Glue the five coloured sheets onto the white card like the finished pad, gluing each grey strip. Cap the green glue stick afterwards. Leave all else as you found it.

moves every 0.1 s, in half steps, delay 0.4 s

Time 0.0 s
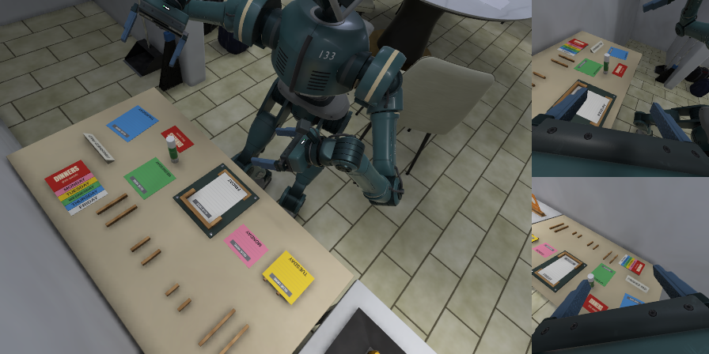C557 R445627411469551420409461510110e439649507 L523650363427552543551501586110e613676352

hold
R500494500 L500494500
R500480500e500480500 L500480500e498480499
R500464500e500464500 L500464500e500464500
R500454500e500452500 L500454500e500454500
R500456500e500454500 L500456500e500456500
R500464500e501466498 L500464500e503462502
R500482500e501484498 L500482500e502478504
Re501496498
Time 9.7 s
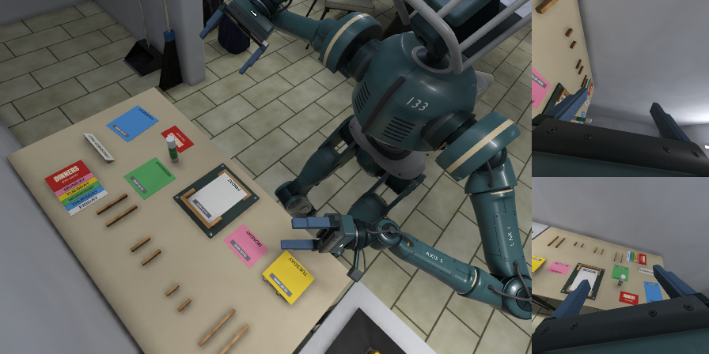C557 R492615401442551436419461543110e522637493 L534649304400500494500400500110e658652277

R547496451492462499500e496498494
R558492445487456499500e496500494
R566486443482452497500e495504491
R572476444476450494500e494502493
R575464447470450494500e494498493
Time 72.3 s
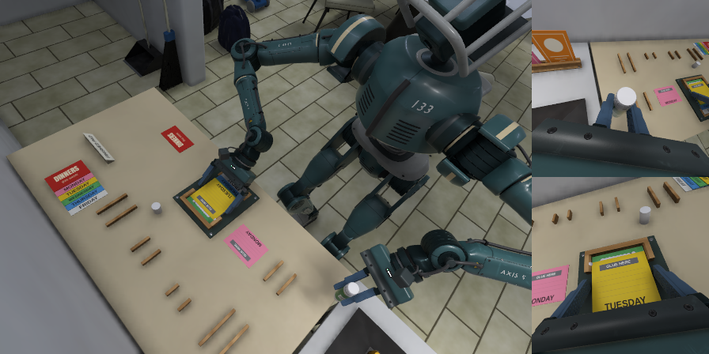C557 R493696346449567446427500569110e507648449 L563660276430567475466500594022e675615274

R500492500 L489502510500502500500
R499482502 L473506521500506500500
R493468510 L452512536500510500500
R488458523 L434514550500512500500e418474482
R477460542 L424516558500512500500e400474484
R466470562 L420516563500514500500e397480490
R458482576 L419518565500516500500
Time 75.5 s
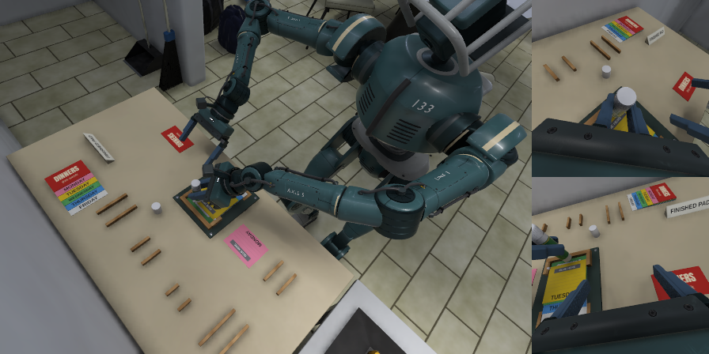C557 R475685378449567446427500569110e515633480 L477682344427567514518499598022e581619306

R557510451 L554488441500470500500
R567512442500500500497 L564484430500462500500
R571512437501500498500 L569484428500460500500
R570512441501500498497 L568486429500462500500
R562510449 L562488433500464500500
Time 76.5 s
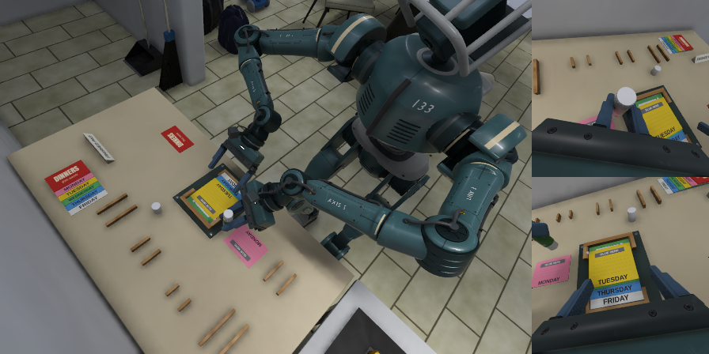C557 R499689357450568446427501569095e509644461 L501677319428567480472499596022e596614289

hold
R500498500500500500497
hold
R500500500500500500497
hold
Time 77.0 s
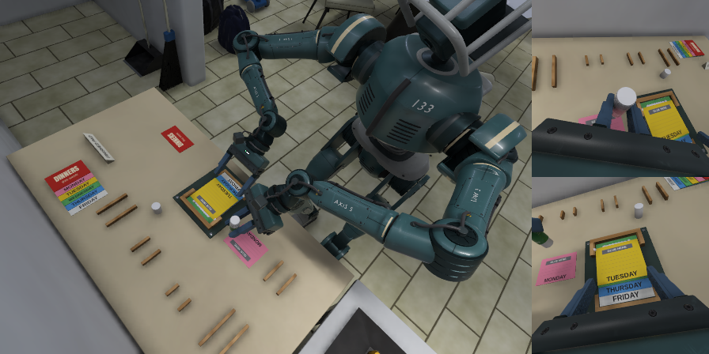C557 R502690355450568447427501569089e508646457 L504676316430567475466499594022e599613287

R500500500500500500497
hold
R498500499500500500497
hold
R500500500500500500497
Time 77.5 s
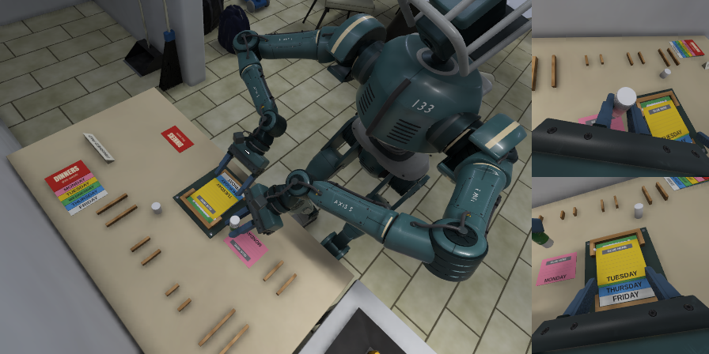C557 R502690355450568447427501569080e508646457 L504676316430567475466499594022e599614287

hold
R500500500500500500486
R500504500
R499508497
R499510497
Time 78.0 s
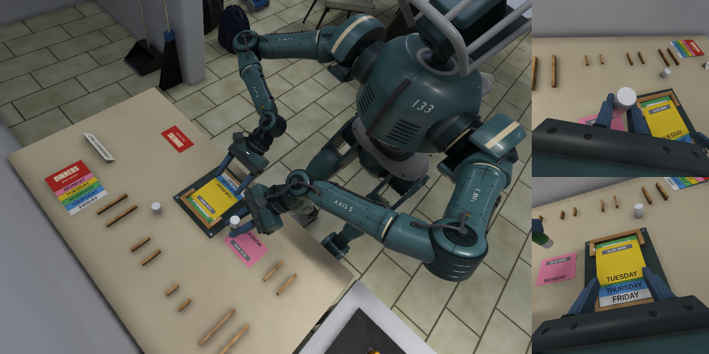C557 R502690355450568447427501569074e508646457 L504676316430567475466499594022e599614287

R499512497
R499516497
R497516497
R496514498
R496510498
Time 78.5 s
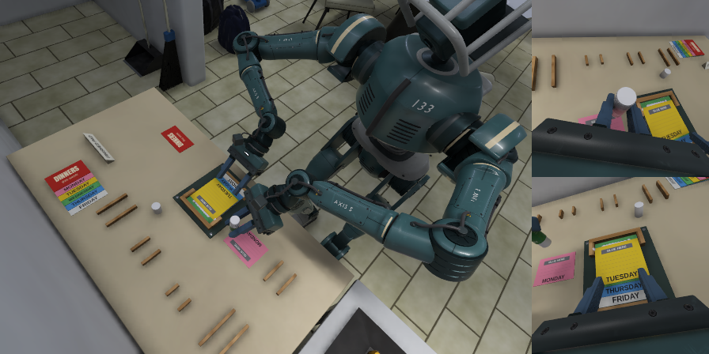C557 R501691355450568447428501569060e508646457 L504676316430567475466499594022e599614287

R497508497
R497504497
R495504496
R495502496
R495502498
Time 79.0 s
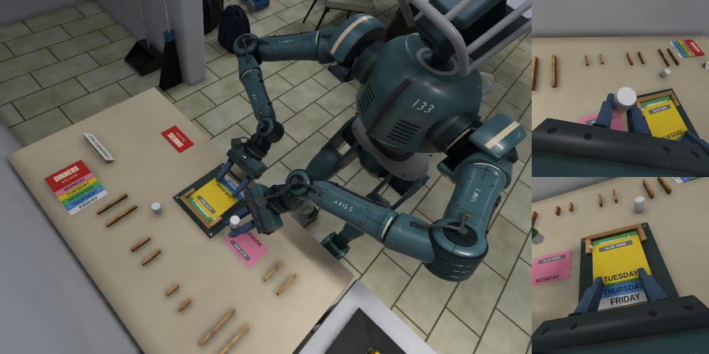C557 R500695354450568447428501569060e509648456 L504676316430567475466499594022e599614287

R493502497
hold
hold
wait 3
R493502495
hold
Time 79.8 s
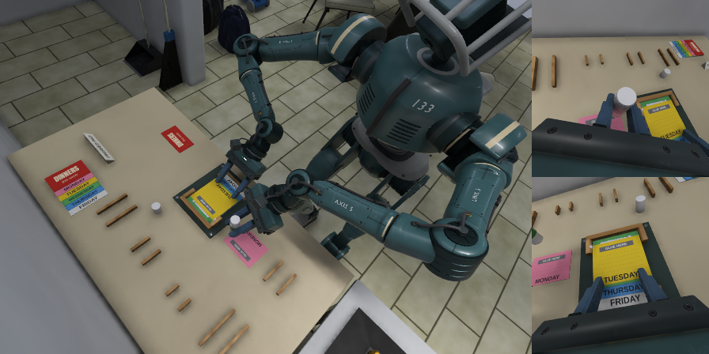C557 R500695353451569447427501569060e509648455 L504676316430567475466499594022e599614287

R492502494
R490502493
R489502491
R487502490
hold
R498502499
hold
R498502499
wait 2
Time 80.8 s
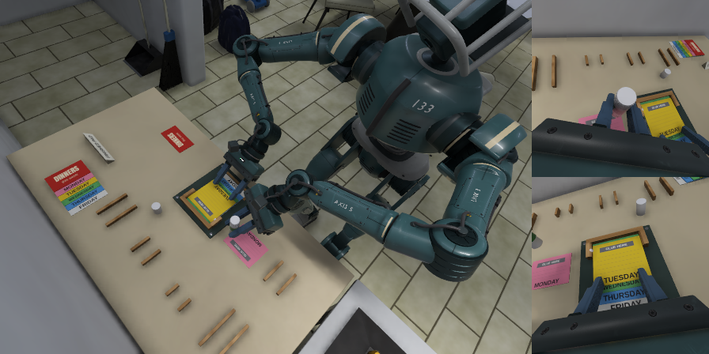C557 R499695352450568446427501569060e508648454 L504676316430567475466499594022e599614287

hold
R498502499
R496502498
R495502496
R493502495
R492502494
R495502496
hold
R499502497
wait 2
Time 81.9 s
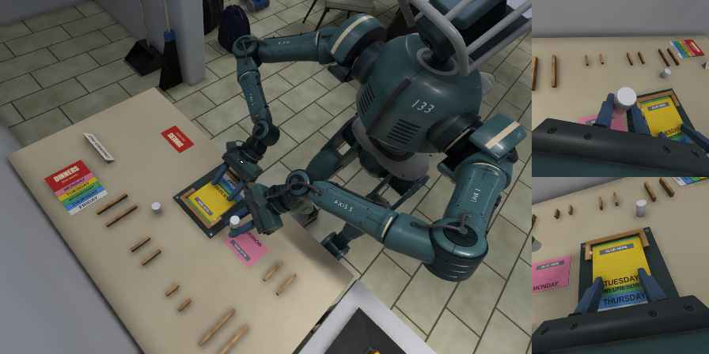C557 R498695351450568446427501569060e508648454 L504676316430567475466499594022e599614287

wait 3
R502500501
R501498503
R504496506
R508494508
R509496508
R508502508
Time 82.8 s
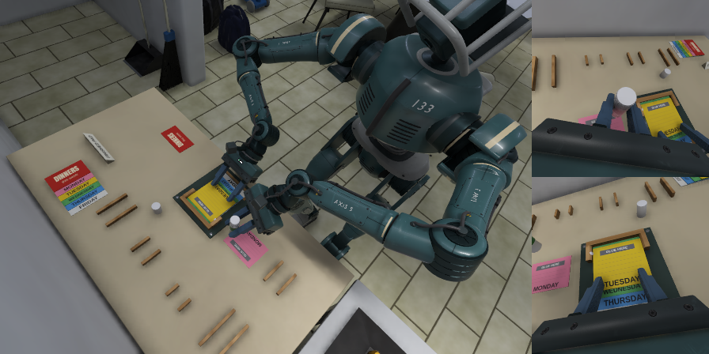C557 R498695351450568447428501569060e508648453 L504676316430567475466499594022e599614287

R503506503e497496501
R500506500
R497504497
R496502494
R496502494
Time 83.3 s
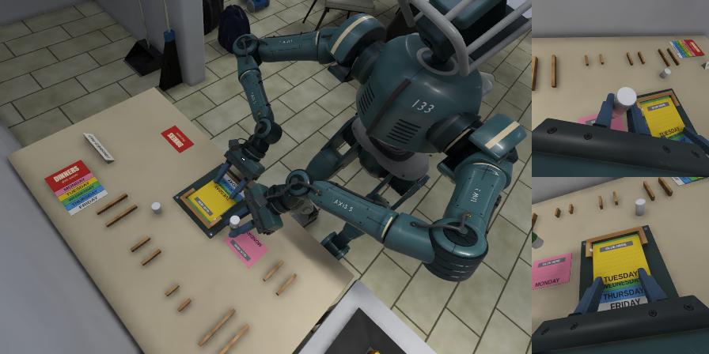C557 R499695353450568447428501569060e508648455 L504676316430567475466499594022e599614287

R492502492
R491502492
R494502493
R495502496
R495502496
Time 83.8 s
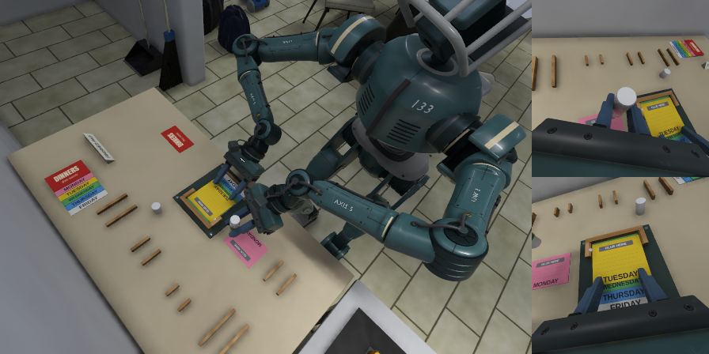C557 R499695352450568447428501569060e508647454 L504676316430567475466499594022e599614287

hold
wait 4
R496502498
R496498498
R495494496
R491492492
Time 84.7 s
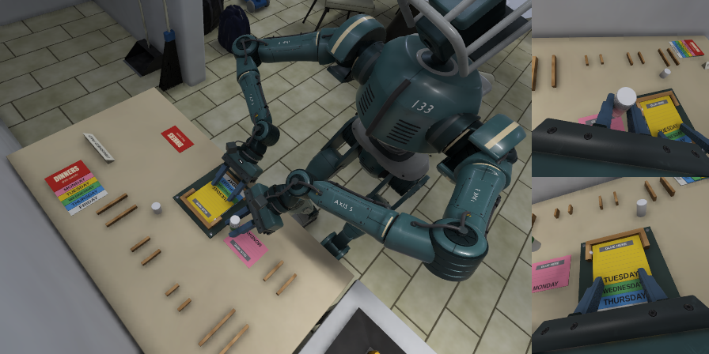C557 R498695351450568447427501569060e508647453 L504676316430567475466499594022e599614287

R484494482
R474494474
R470496469
R472500470
R480504476
R487506485
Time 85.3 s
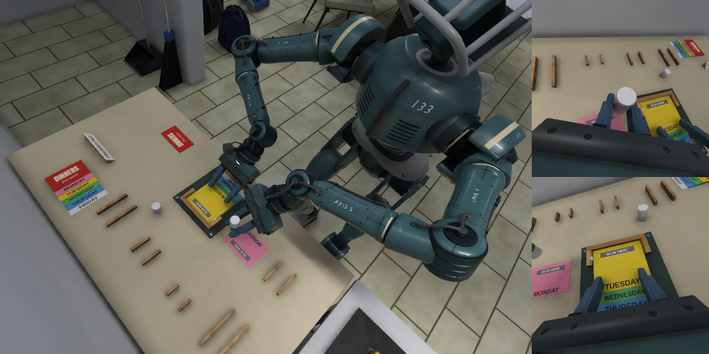C557 R495694348450568447427501569060e507647451 L504676316430567475466499594022e599614287

R494508493
R498508499
hold
R502504505
R504504506
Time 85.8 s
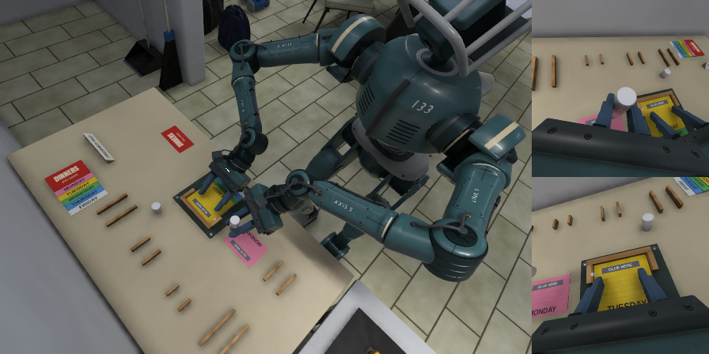C557 R489694342450568447428501569060e506647446 L504676316430567475466499594022e599614287

R506504507
R508498508
R509492510
R508484508
R508478508
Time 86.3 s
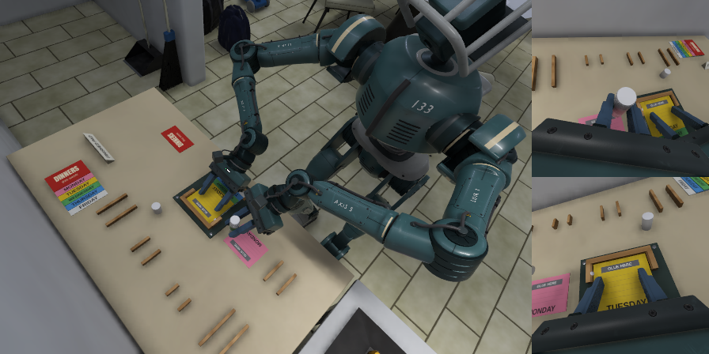C557 R490695342450568446427501569060e507647446 L504676316430567475466499594022e599614287

R506480507
R505486504
hold
R500498500
hold
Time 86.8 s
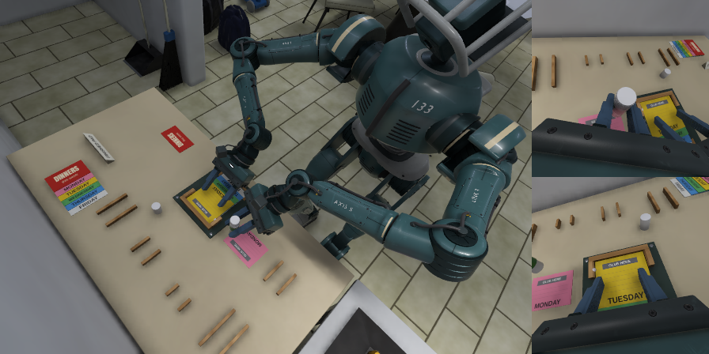C557 R492691345450568447428501569060e506646448 L504676316430567475466499594022e599614287

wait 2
R500500500500500500540
R500500500500500500540
R500502500500500500540
R500502500500500500535
hold
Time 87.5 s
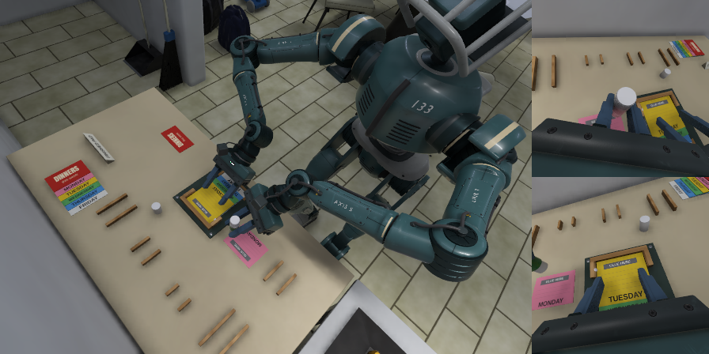C557 R492690345450568447427501569060e506645449 L504676316430567475466499594022e599614287

hold
hold
hold
hold
R498502499
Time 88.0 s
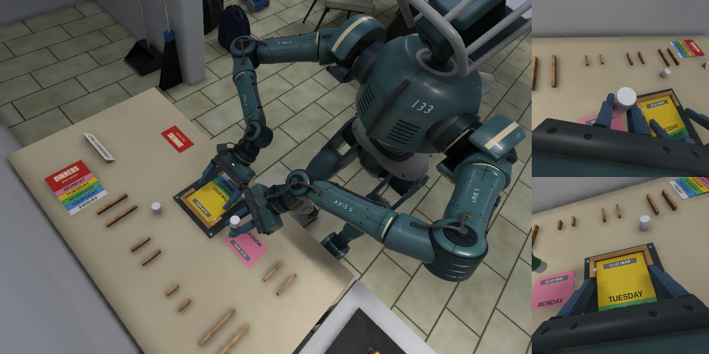C557 R492690345450568447428501569102e506645449 L504676316430567475466499594022e599614287

R497504497
R497506497
R498506499
R498506499
R496506498
R497506497
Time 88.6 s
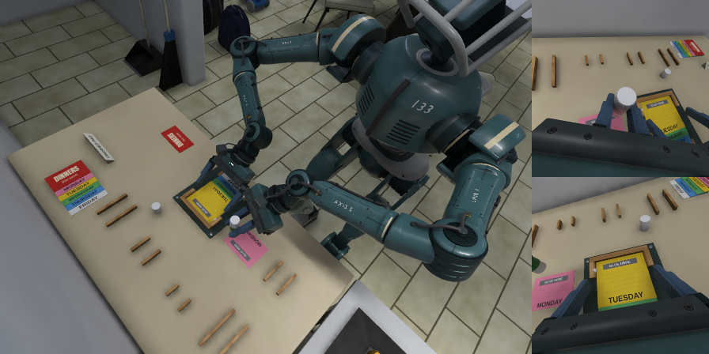C557 R492691345450568447427501569110e506645448 L504676316430567475466499594022e599614287

R498506499
R500508500
R499508502
R500510500
R500508500
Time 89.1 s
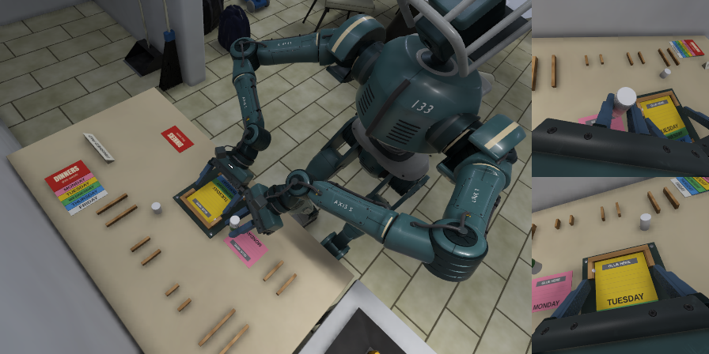C557 R491693344450568447427501569110e506646448 L504676316430567475466499594022e599614287

R500506500
hold
hold
hold
hold
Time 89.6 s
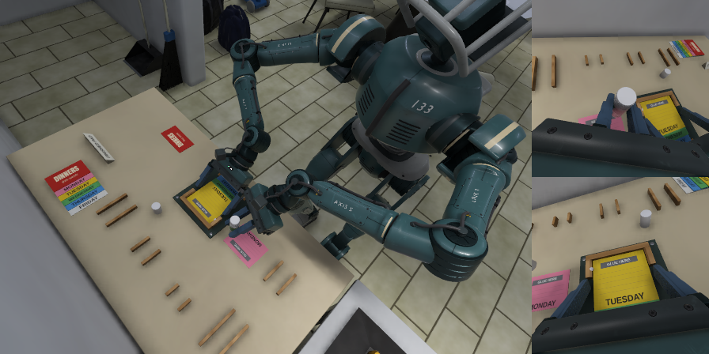C557 R491695344450568447428501569110e507647448 L504676316430567475466499594022e599614287

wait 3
R500502500
hold
hold
R500500500500498500497
hold
R500500500500500500497
hold
R500500500500500500497
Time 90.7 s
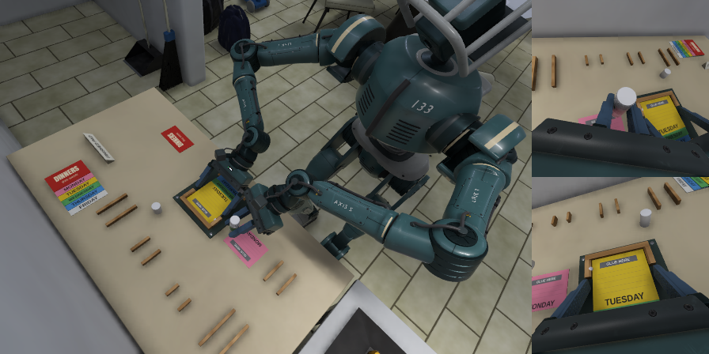C557 R491695344450568447428501569110e507647448 L504676316430567475466499594022e599614287

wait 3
R500498500
hold
R500496500
R500494500
R497496501500500500497
R497498501
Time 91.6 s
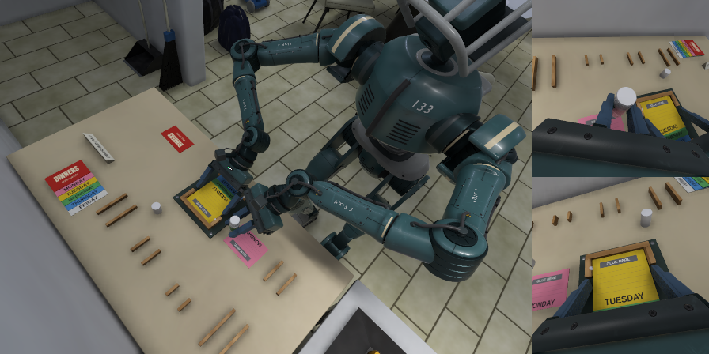C557 R491695344450568446427501568104e507647448 L504676316430567475466499594022e599614287

R497500501500502500497
hold
hold
hold
hold
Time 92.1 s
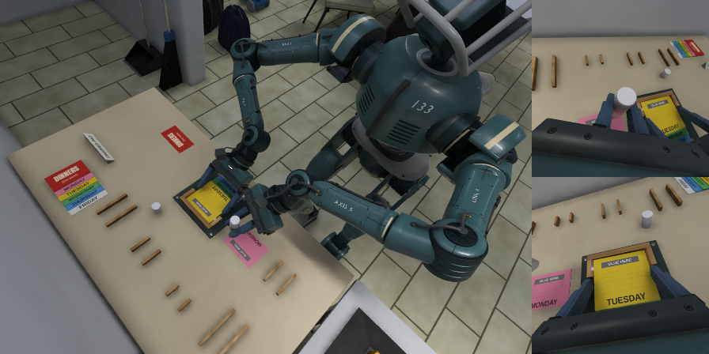C557 R491694344451568446427501568099e507647448 L504676316430567475466499594022e599614287

R500500500500500500513
hold
hold
hold
hold
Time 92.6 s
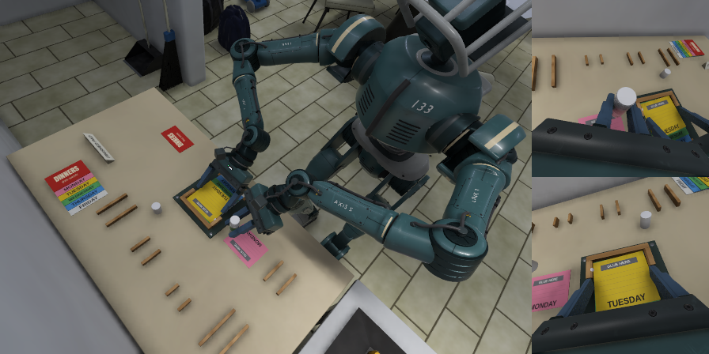C557 R491694344450568446427501569097e507647448 L504676316430567475466499594022e599614287

hold
R503500503
R507500505
R511502509
R514502513
R510504511
R506506507
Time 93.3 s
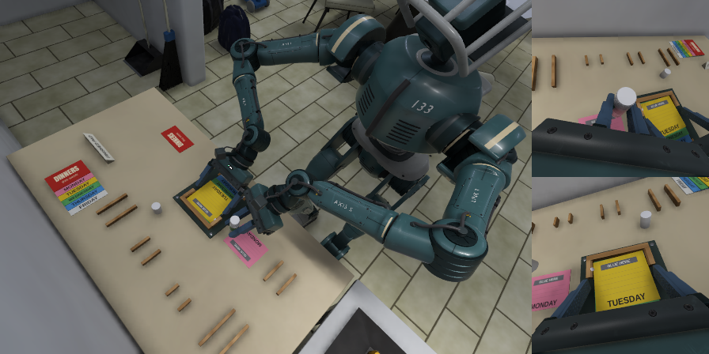C557 R491694344450568446427501569110e507647448 L504676316430567475466499594022e599614287

R503506503
R502504501
hold
R500502500
R500500500500500500497
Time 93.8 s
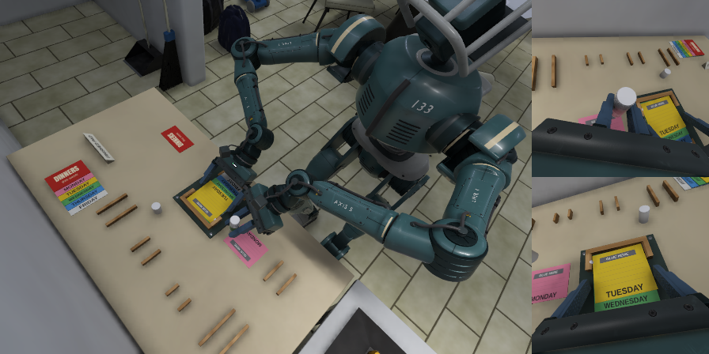C557 R494695347450568446427501569110e507647450 L504676316430567475466499594022e599614287

R500500500500500500496
hold
R500500500500500500497
hold
hold
hold
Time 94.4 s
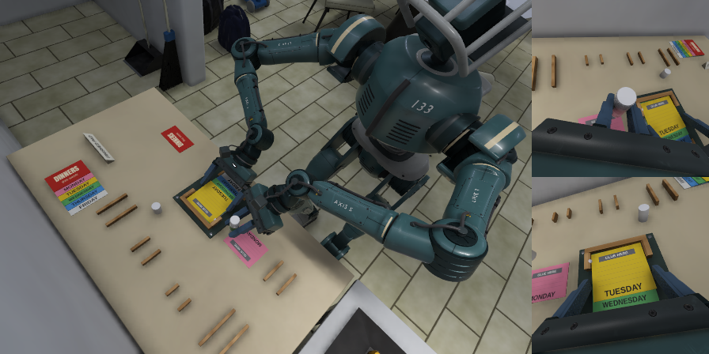C557 R494695347450568446427501569106e507648450 L504676316430567475466499594022e599614287

hold
R500500500500500500505
hold
hold
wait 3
R499500497
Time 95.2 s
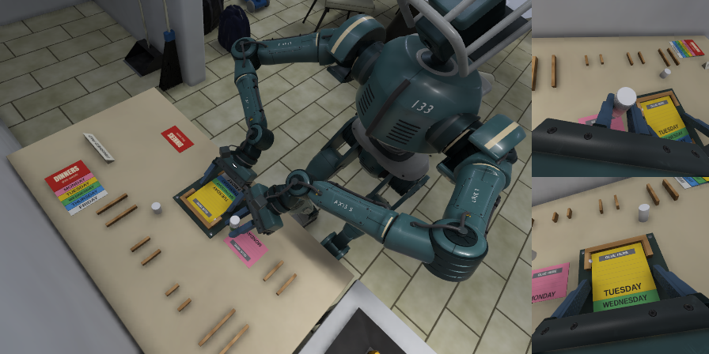C557 R494696347450568446427501569110e507648450 L504676316430567475466499594022e599614287

R498500495
R494498493
R491498492
R490498489
R490500489
R493498490
R495498496
hold
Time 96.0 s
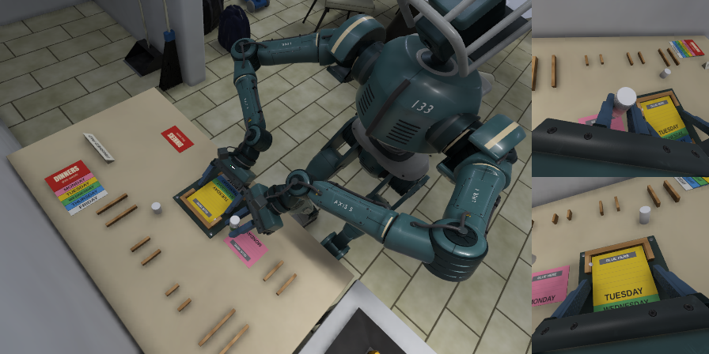C557 R492695345450568446427501569110e507647449 L504676316430567475466499594022e599614287

hold
hold
R500502500
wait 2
R501500498500500500497
hold
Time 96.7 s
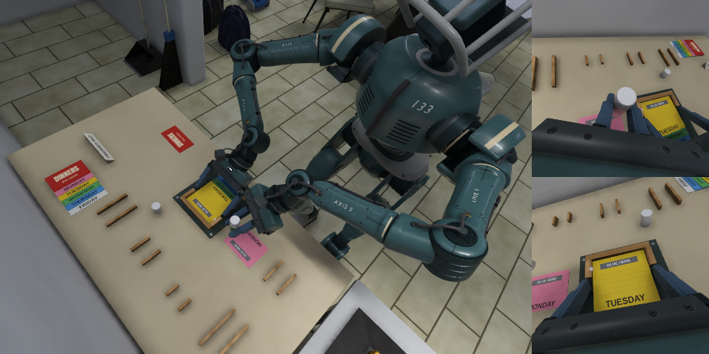C557 R491695344450568446427501569110e507647448 L504676316430567475466499594022e599614287

R500500500500500500497
hold
R501500498500500500497
hold
hold
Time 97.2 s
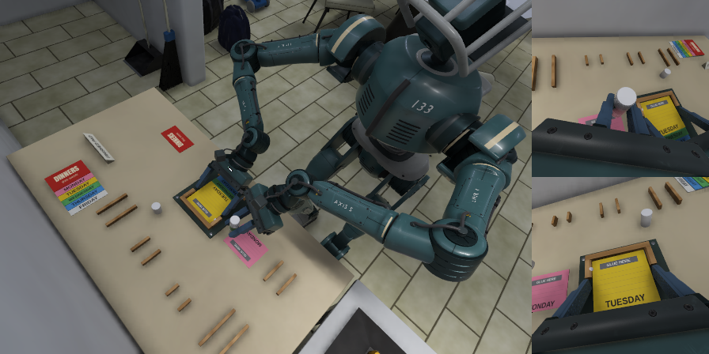C557 R491695344450568447427501569107e507648447 L504676316430567475466499594022e599614287

hold
R503500499
hold
R504498502
R505496502
R505494502
R507492505
R510488507
R511488509
R513490510
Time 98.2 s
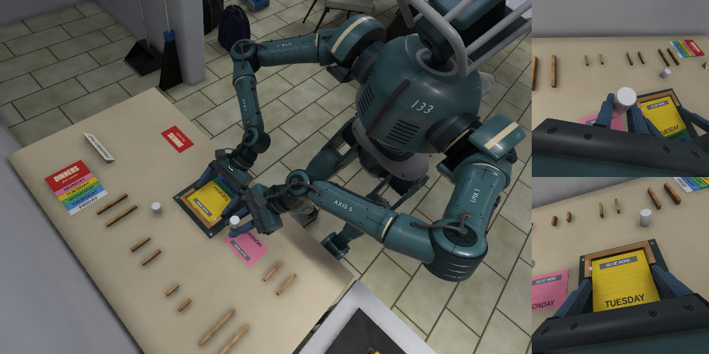C557 R491695344450568447428500569105e507647448 L504676316430567475466499594022e599614287

R513492510
R509494508
R509498508
hold
R501500503501500498497
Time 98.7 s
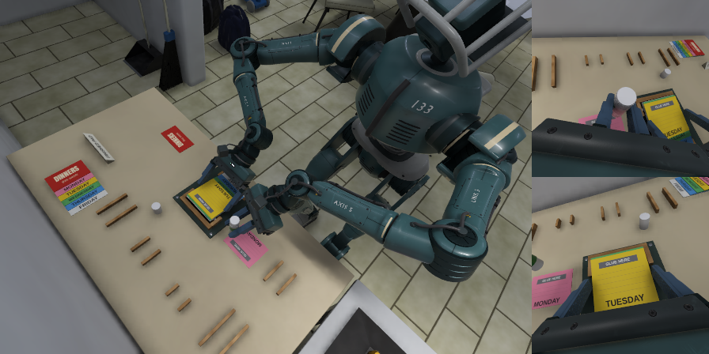C557 R492692345449567446427500569105e507646449 L504676316430567475466499594022e599614287

hold
R497500501500500500497
R497500501500500500497
R500500500
hold
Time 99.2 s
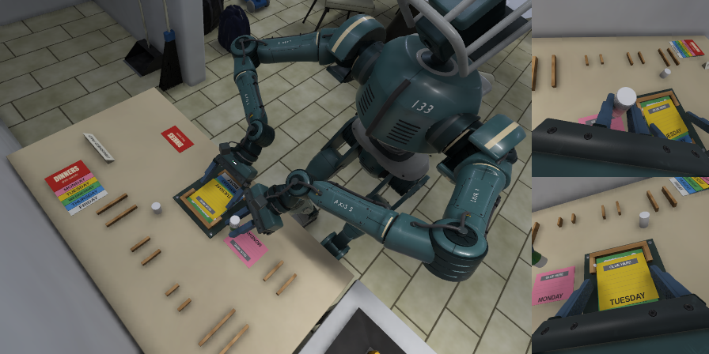C557 R494691346451568446427501569099e507646450 L504676316430567475466499594022e599614287

R500500500500500500514
hold
R499504502
R501506503
R503508503
R503508503
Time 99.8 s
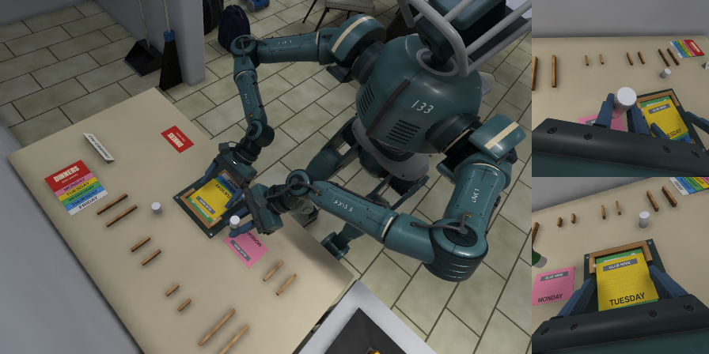C557 R493691346451568446427501569097e507646450 L504676316430567475466499594022e599614287

R500510504
R501508503
R501508503
R502508501
R500508500
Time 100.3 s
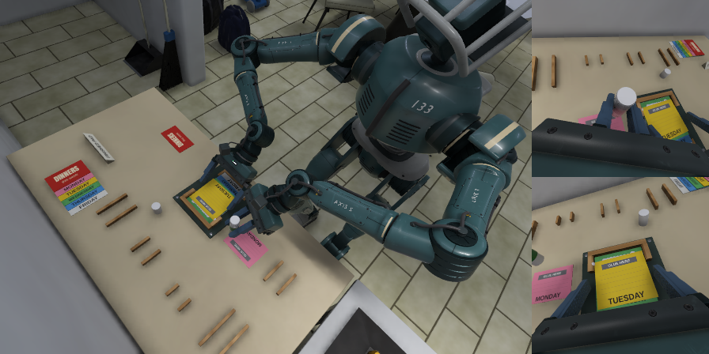C557 R494692347451568446427501569110e507646451 L504676316430567475466499594022e599614287

hold
R500502500
R500502500
hold
hold
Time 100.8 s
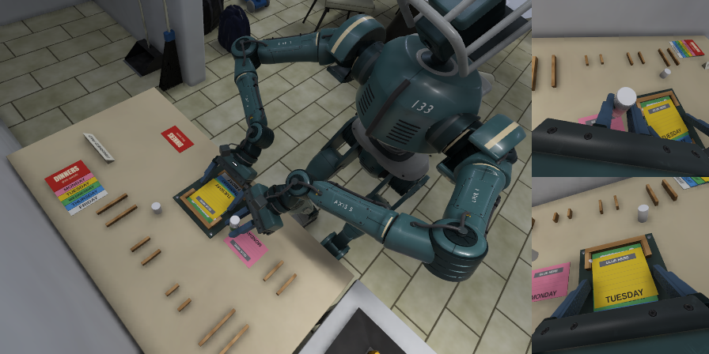C557 R494695348451568446427501569110e507647451 L504676316430567475466499594022e599614287

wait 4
R500500500500500500497
hold
R500500500500500500497
hold
R499500502500500500497
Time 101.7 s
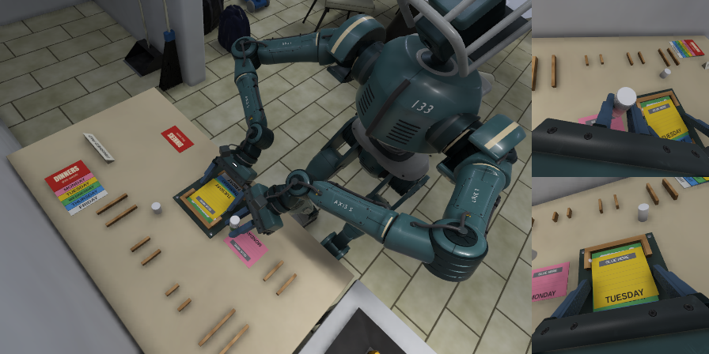C557 R494695348451569446427501569110e507647451 L504676316430567475466499594022e599614287

hold
hold
hold
hold
hold
R501500503
hold
R503500503
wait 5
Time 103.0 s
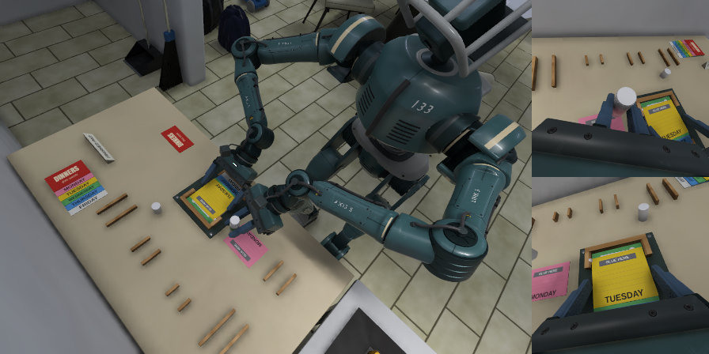C557 R494695348451568446427501569105e507647451 L504676316430567475466499594022e599614287

hold
R501500503500500500505
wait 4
R501500498
R499500497
hold
hold
hold
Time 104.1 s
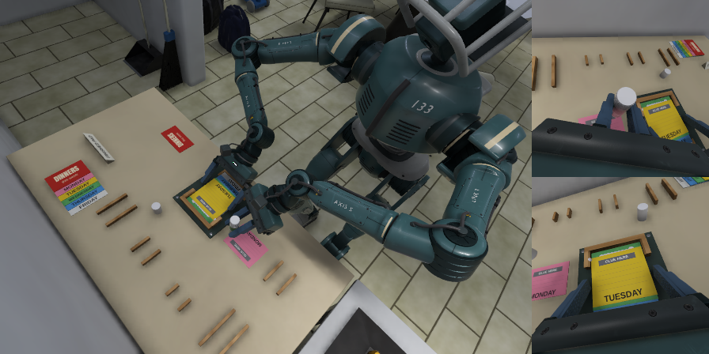C557 R494695348451568446427501569110e507647452 L504676316430567475466499594022e599614287

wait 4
R500500500502500501500
hold
R500498500
hold
hold
hold
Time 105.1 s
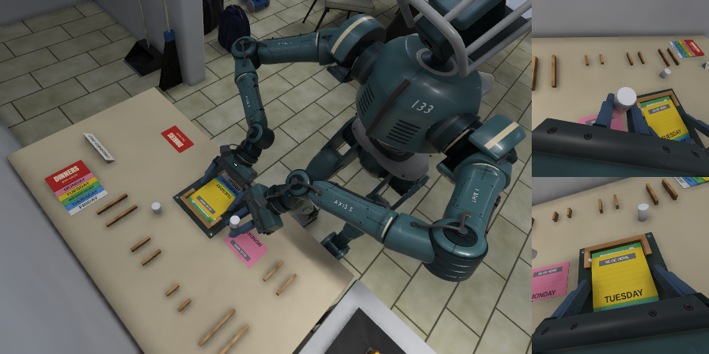C557 R494695348450568447427501569110e507647451 L504676316430567475466499594022e599614287

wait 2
R500500500498500499500
R500500500498500499497
hold
R500500500500500500497
hold
R499500502500500500497
hold
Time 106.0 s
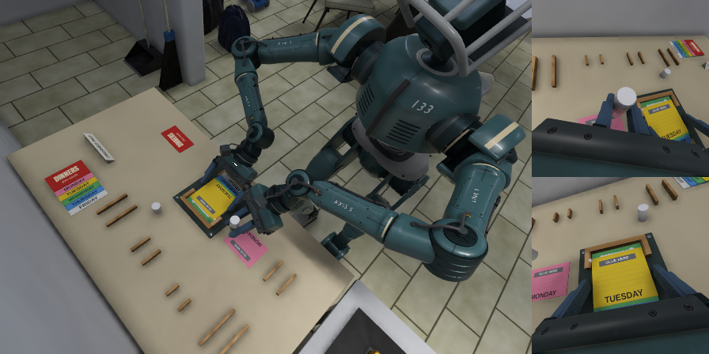C557 R494695348451568446427501569107e507647451 L504676316430567475466499594022e599614287

R500500500500500500497
hold
R501500498500500500496
hold
hold
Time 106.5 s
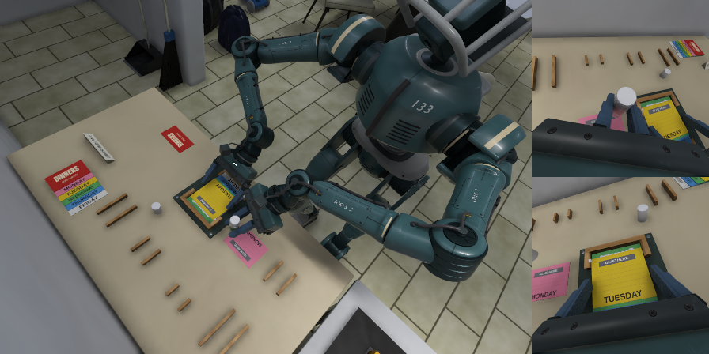C557 R494695348451568446427502569101e507647452 L504676316430567475466499594022e599614287

hold
R501498498500500500481
R500494496
R494488489
R488486484502500501500
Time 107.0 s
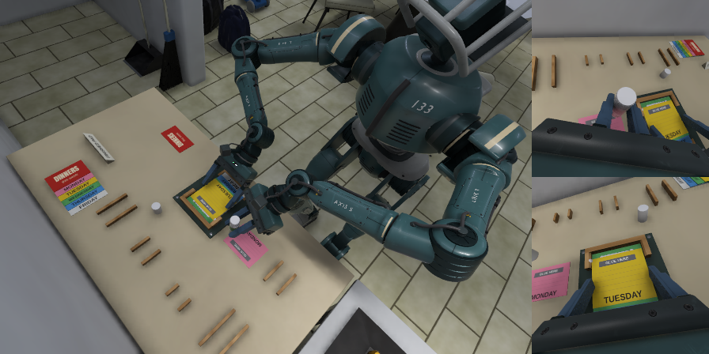C557 R494695348450568446427501569095e507647451 L504676316430567475466499594022e599614287

R478490475
R471494467
R466498463
R466500463
R473502471
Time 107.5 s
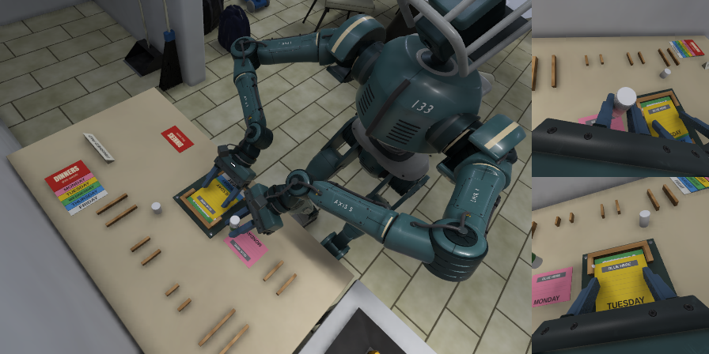C557 R492692345450568447427501569076e507646449 L504676316430567475466499594022e599614287

R482506481
R490508489
R495512498
R501512503
R503510503
